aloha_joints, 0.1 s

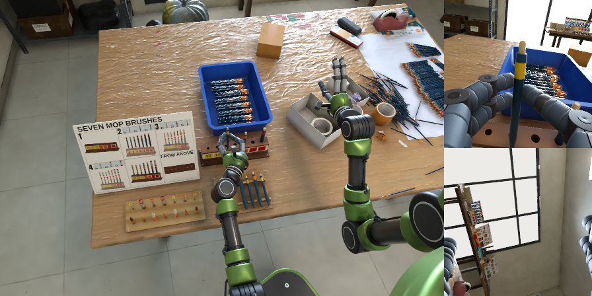R joints 25 5 131 0 -70 0, 598 -462 1159, 88 -41 26, -23 11 97, 126, tips 0 -75 146, 12 74 147, -12 74 147. L joints -23 13 83 76 -40 20, 690 -113 941, 92 -37 -12, -37 -93 3, 5, tips 0 11 145, 12 -11 147, -12 -11 146. Torso joints 583. Base. Camera 195 296 1912, 41 -32 -85, -57 -82 3
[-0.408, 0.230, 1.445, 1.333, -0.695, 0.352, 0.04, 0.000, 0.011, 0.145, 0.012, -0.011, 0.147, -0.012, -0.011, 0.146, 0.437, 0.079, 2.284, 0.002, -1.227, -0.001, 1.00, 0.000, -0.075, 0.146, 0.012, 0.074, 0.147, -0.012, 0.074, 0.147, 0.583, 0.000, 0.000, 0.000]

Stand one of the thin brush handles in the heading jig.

[-0.433, 0.270, 1.315, 1.550, -0.606, 0.033, 0.00, 0.000, 0.001, 0.140, 0.012, -0.004, 0.143, -0.012, -0.003, 0.143, 0.437, 0.079, 2.285, 0.002, -1.226, -0.002, 1.00, 0.000, -0.075, 0.146, 0.012, 0.074, 0.147, -0.012, 0.074, 0.147, 0.583, 0.000, 0.000, 0.000]
